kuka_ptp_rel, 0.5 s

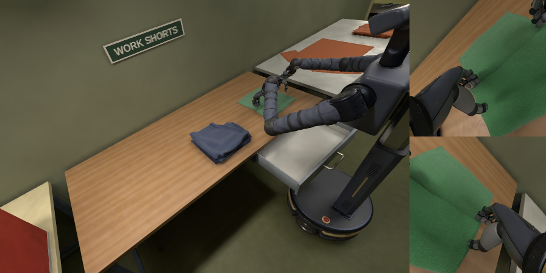R joints 60 32 -63 91 46 -80 46, 603 -139 183, -18 -1 -98, 98 7 -18, 55, tips 15 12 125, 21 82 126, 4 82 126, -13 82 122, -28 84 109. L joints 50 22 -50 94 33 -91 44, 583 95 183, -17 1 -98, -98 6 17, 56, tips 15 -11 125, 21 -82 125, 4 -82 126, -12 -82 122, -27 -84 109. Torso joints 656. Base. Camera -119 998 1013, 63 -35 -69, -61 -78 -16

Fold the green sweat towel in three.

R: PTP_REL {A1 0.11, A2 -0.10, A3 0.06, A4 -0.12, A5 0.06, A6 -0.10, A7 -0.08}
R: GRIP(55.6)
L: PTP_REL {A1 0.06, A2 -0.04, A3 0.03, A4 -0.03, A5 0.02, A6 -0.07, A7 -0.02}
L: GRIP(55.7)
